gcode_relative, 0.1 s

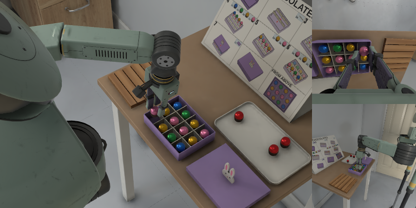R 563 195 78, 0 15 -99, -1 99 15, 25. Base. Camera 99 -472 1054, 36 53 -76, 82 -57 0

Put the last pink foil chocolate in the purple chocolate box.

G91 G1 X-0.3 Y1.4 Z-5.1 A0.0 B0.0 C0.0 S23.4
